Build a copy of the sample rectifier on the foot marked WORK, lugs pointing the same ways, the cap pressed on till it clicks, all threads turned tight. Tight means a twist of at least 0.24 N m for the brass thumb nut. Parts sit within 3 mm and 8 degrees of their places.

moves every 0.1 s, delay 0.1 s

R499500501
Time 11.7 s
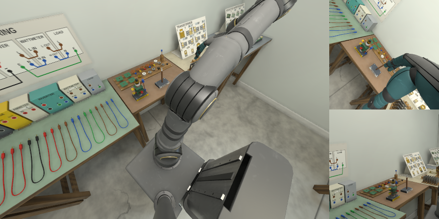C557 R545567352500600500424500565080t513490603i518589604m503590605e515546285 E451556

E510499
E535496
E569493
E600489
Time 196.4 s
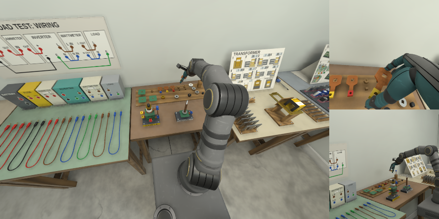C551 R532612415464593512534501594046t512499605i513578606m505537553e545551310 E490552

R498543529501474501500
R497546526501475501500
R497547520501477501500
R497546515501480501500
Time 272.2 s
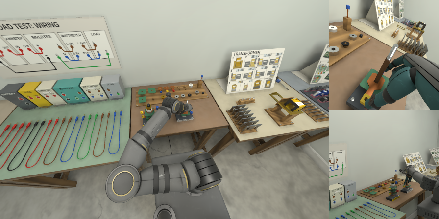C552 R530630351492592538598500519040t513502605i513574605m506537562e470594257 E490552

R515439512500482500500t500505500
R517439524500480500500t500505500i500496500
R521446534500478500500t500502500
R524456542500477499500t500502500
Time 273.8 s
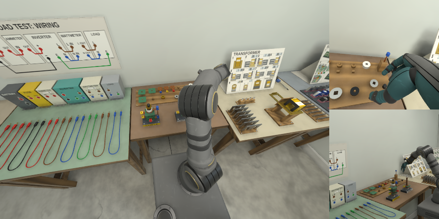C551 R562613401466593515540500592028t513511605i513567605m506537563e527552311 E490552

R519561529501483502500
R511553524500486502500
R505542517500490501500
R500526510500494501500
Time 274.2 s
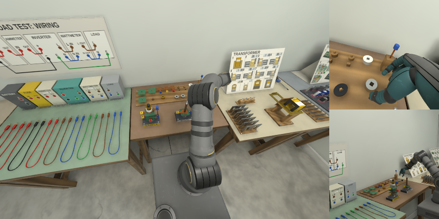C551 R568631411462592508522500598028t513511605i513567605m506537563e537565324 E490552

hold
R499504501
hold
hold
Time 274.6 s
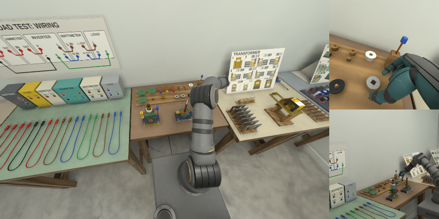C551 R568636412461592507518500598028t513511605i513567605m506537563e538567326 E490552

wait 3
R499500499
hold
hold
R500500500
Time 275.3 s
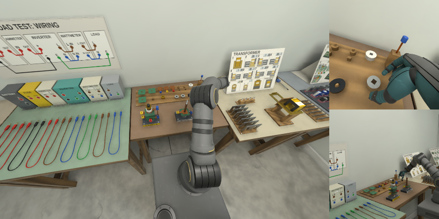C551 R568636412461592507519500598028t513511605i513567605m506537563e538567325 E490552

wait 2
R497505506
R493511510
R493519510
R495522506e498513508
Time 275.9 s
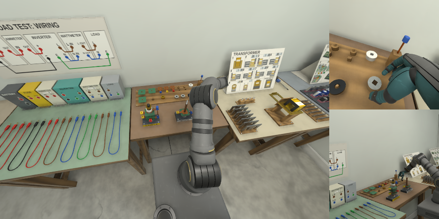C551 R567638414461592507519500598028t513511605i513567605m506537563e538569327 E490552

R498517502
hold
R500503500
hold
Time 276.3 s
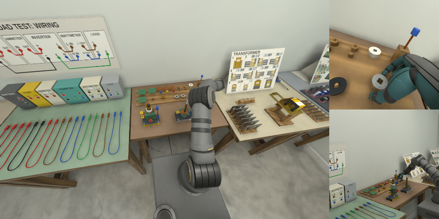C551 R566643415461592507519500598028t513511605i513567605m506537563e537571328 E490552

hold
hold
Rt500506500i500494500
Rt500512500i500489500
Rt500504500i500495500
